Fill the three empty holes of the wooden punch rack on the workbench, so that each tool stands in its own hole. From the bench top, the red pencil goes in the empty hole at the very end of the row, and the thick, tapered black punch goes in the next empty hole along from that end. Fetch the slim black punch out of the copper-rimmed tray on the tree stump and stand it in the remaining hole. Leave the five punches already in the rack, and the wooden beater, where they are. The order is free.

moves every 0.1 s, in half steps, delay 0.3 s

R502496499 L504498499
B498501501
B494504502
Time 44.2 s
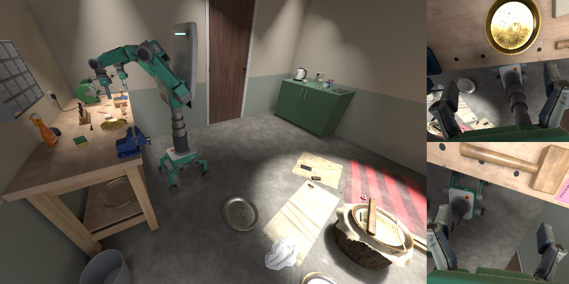C535 R294607625500600500447500585116e305548709 L311597532500600500446500584116e395526532

L504496499 B489508505
B483512507
R509494496 B477515510
B471519512
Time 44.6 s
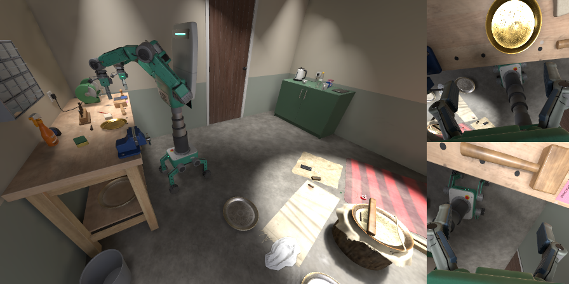C535 R295607625500600500446500584116e306548709 L312597532500600500446500584116e396526532

B465523515
B460526517
R506496500 B456528519
B452531521
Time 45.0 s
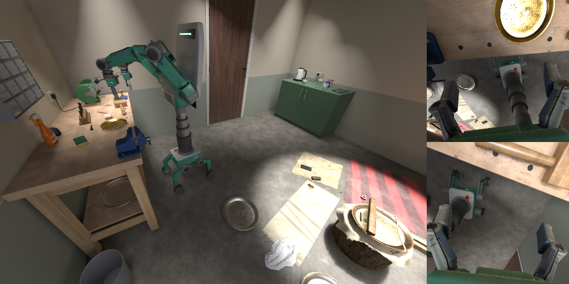C535 R305607622500600500444500583116e314548705 L324597529500600500444500583116e409525531

B448533522
B444535524
B441537525
B439539526
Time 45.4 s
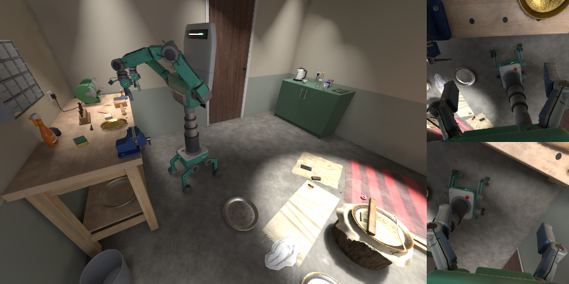C535 R329607615500600500439500579116e330548700 L354597523500600500439500579116e435525530

B437541527
B437541527
B436541527
B436541527
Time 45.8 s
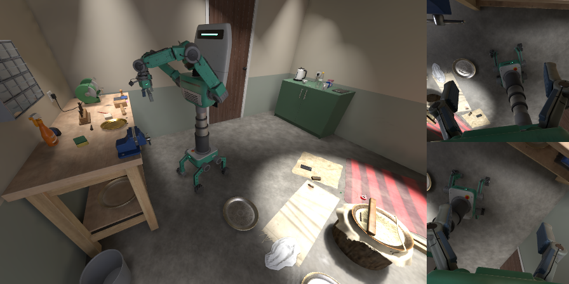C535 R354607610500600500434500575116e352548694 L385597521500600500434500575116e468526533

B436541528
B437540527
B439539526
B441538525
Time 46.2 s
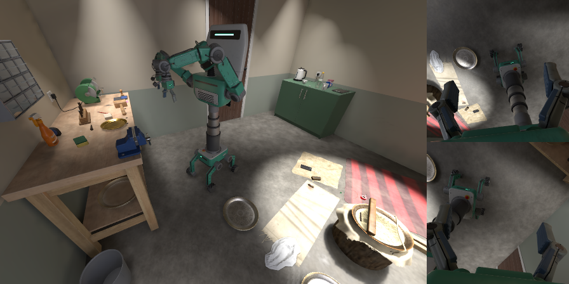C535 R390607605500600500428500569116e378548690 L429597519500600500428500569116e506526538

B443536524
B446534523
B450532522
B455529520
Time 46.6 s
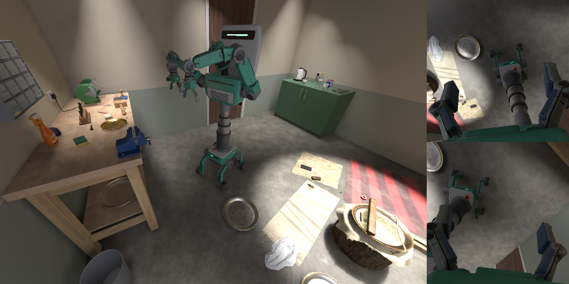C535 R421607604500600500423500564116e402549687 L465597520500600500423500564116e541526545

B460526517
B465523515
B469520513
B474517511
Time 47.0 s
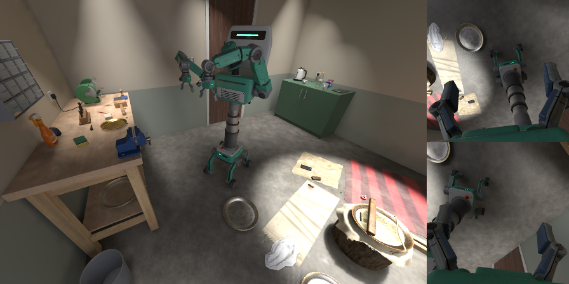C535 R445607605500600500419500559116e422549687 L495597524500600500419500559116e570526554

B480513508
B487509506
B493505504
hold
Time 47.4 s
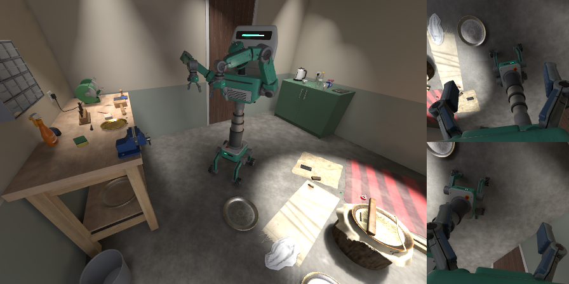C535 R460607606500600500417500556116e434549687 L512597527500600500417500556116e587526560

hold
hold
hold
hold
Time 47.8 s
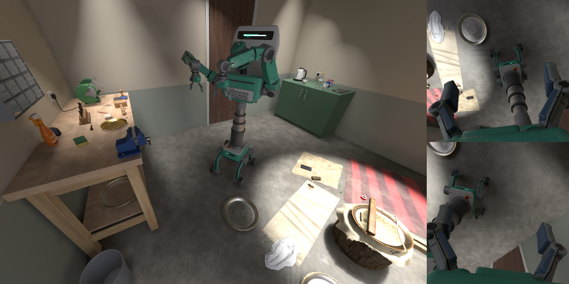C535 R463607606500600500417500555116e438549687 L516597527500600500416500555116e593526562

hold
hold
hold
hold
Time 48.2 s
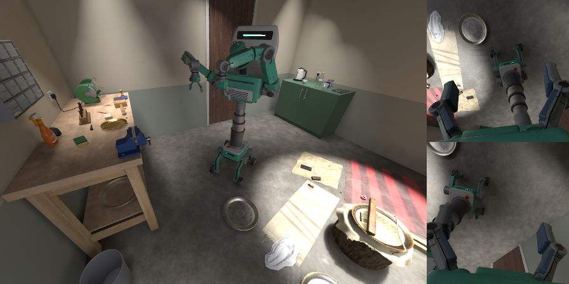C535 R462607606500600500417500555116e438549687 L516597528500600500417500555116e592526562

hold
B500501500
B500506501
B500514502
B500523502
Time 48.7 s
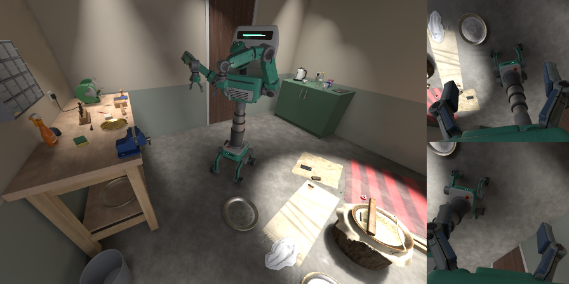C535 R463607606500600500417500555116e438548687 L516597528500600500417500555116e593526562

B501532503
B501540504
B501546505
B500552506
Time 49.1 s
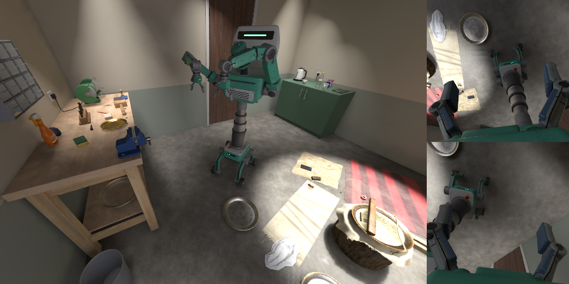C535 R466607604501600500416501555116e442548683 L519597526501600500416501555116e598525559

B501557507
B501562507
B501566507
B500570508
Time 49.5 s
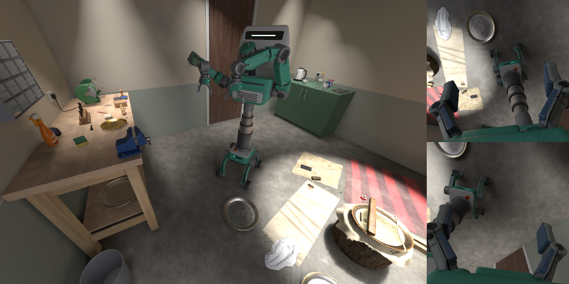C535 R486607589500600500415500553116e457547670 L541597511500600500415500553116e615525548

B501573509
B501575509
B501575508
B501575508
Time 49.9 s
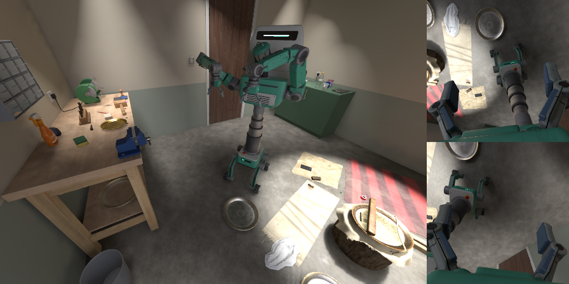C535 R509607571500600500414500552116e479548653 L566597495500600500414500551116e639525534

B501573509
B501571509
B500568508
B501564507
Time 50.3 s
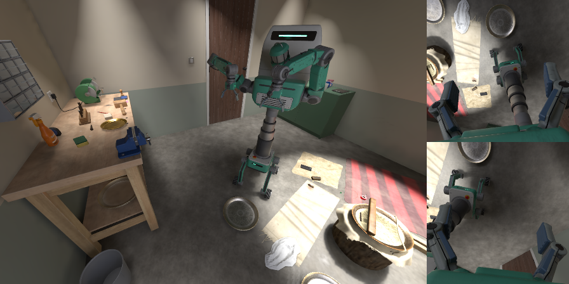C535 R537607552500600500413500549116e504548633 L596597478500600500413500549116e667526519

B501559507
B501554506
B500547505
B500540504
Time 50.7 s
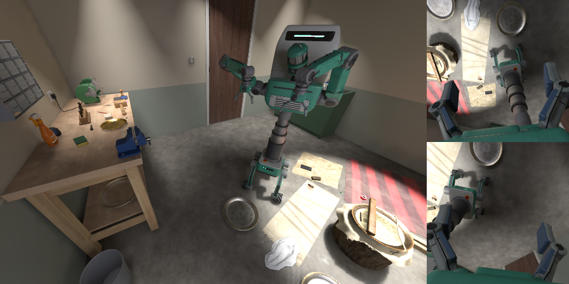C535 R560607538500600500412500548116e528549616 L620597464500600500412500548116e693526505

B501533504
B501526503
B500517502
B500508501
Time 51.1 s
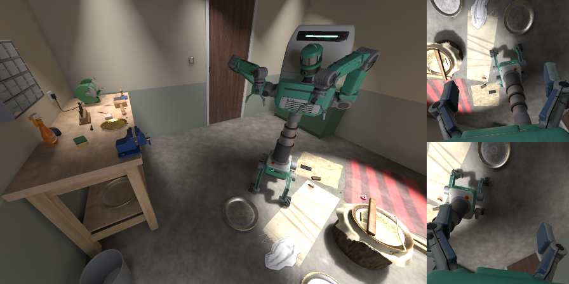C535 R580607525500600500411500546116e545549605 L641597453500600500411499546116e711526496

hold
hold
hold
hold
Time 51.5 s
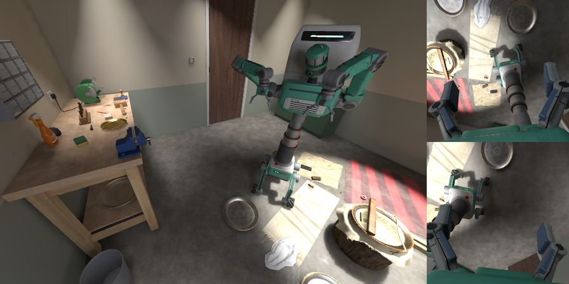C535 R586607521500600500411500546116e552549600 L648597449500600500411499546116e719526492

hold
hold
hold
R504504499e499508498 L506504500e495512497
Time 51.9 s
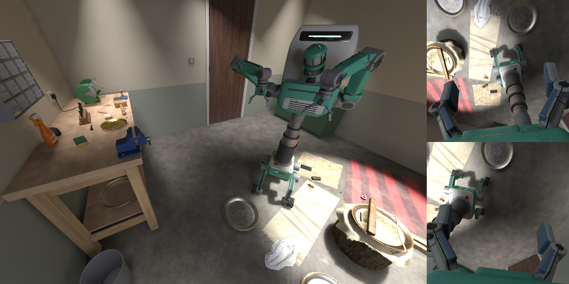C535 R584607522500600500411500546116e551549600 L646597450500600500411500546116e718526492

R504516501e499522498 L504516501e495524497
R501530502e498536499 L501530502e493538496
R501538502e498544499 L501540502e493546496
R502548501e499548498 L502550501e493550496
